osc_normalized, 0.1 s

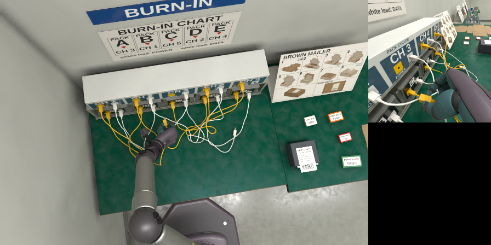R 633 65 180, 63 7 -77, 11 -99 0, 3, tips 15 35 124, 16 60 125, 7 45 63, -10 42 56, -22 41 51. Base. Camera 363 34 1581, 18 -4 -98, -17 -99 0

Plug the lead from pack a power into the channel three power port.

[0.102, -0.072, 0.032, -0.002, -0.006, -0.041, 1.00, 0.000, 0.000, 0.000, 0.000, 0.000, 0.000, 0.000, 0.000, 0.000, 0.000, 0.000, 0.000, 0.000, 0.000, 0.000, 0.000, 0.000, 0.000]
